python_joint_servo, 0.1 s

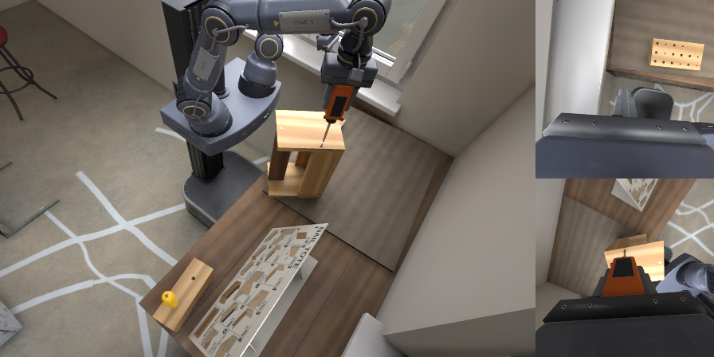R joints -40 32 -27 47 -6 108 70, 490 -118 479, 3 0 -100, -83 -55 -2, 42. L joints 33 -20 -10 135 -8 36 -36, 253 384 213, 34 2 -94, 8 -100 1, 0. Torso joints 590. Base. Camera 647 -676 970, -26 47 -84, 79 61 9
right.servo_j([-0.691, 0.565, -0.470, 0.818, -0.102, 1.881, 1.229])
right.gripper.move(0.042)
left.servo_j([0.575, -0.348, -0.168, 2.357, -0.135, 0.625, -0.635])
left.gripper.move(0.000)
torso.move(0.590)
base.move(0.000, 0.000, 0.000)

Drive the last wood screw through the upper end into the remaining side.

right.servo_j([-0.684, 0.567, -0.469, 0.857, -0.093, 1.859, 1.235])
right.gripper.move(0.032)
left.servo_j([0.575, -0.351, -0.163, 2.353, -0.136, 0.632, -0.631])
torso.move(0.589)
